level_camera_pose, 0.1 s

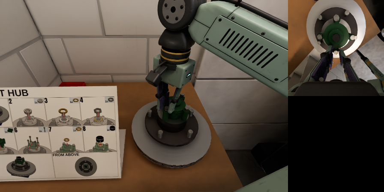R 70 279 290, 0 100 0, 72 0 -69, 19. Base. Camera 489, 0 64 76, 100 0 0
R517570322500600500572500431019 B500500500

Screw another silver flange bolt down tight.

R517570323500600500596500472027
